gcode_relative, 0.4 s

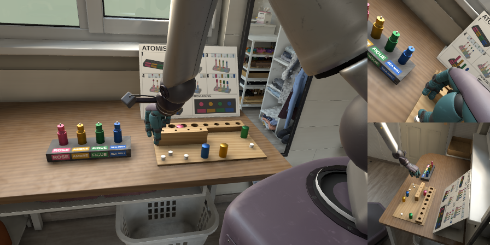R 545 89 92, 6 -1 -100, 99 -12 6, 25, tips 15 26 125, 24 66 125, 6 66 125, -10 40 67, -21 39 60. Camera -31 339 479, 76 -45 -47, -48 -87 7

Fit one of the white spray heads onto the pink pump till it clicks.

G91 G1 X-7.9 Y-13.5 Z-24.6 A-0.2 B0.0 C1.3 S24.1
M100 (thumb) 0.0 -1.3 0.5
M100 (index) -0.5 0.9 0.0
M100 (middle) 0.0 1.2 0.2
M100 (ring) 0.0 0.0 -1.1
